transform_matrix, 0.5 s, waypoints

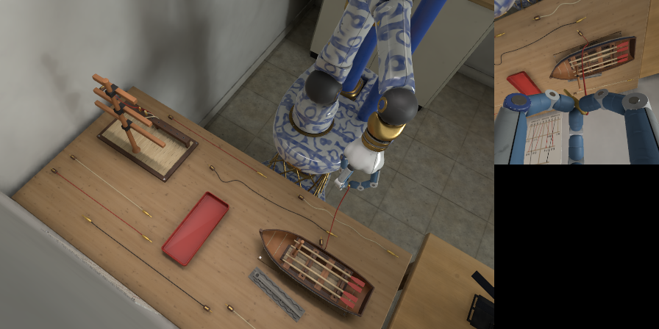R 348 203 370, 29 0 -96, 72 66 22, 7, tips 0 -12 131, 11 6 131, -9 4 132. Base. Camera 813 163 1152, -42 -22 -88, -55 83 6
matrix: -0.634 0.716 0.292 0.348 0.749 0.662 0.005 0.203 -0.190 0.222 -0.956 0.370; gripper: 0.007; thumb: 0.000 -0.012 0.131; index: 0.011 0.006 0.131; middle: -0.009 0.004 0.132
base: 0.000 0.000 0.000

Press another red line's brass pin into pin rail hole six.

matrix: -0.635 0.715 0.293 0.413 0.749 0.663 0.005 0.033 -0.190 0.223 -0.956 0.378; gripper: 0.000; thumb: 0.000 -0.012 0.132; index: 0.005 0.004 0.127; middle: -0.002 0.003 0.127
